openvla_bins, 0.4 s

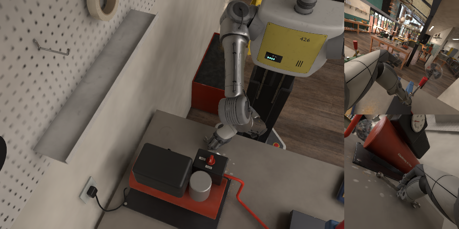R 198 168 1453, -46 67 58, -70 12 -70, 0, tips 17 43 134, 25 60 134, 7 58 135, -11 55 131. L 711 119 843, -74 60 29, -33 -71 62, 104, tips 9 10 133, 25 -112 135, 6 -113 135, -11 -113 131. Camera 2245, -3 -54 -84

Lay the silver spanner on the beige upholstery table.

128 129 129 128 128 128 0 128 127 128 128 128 128 128 128 128 128 128 128 128 128 128 128 128 128 255 128 128 128 128 128 128 128 128 128 128 128 128
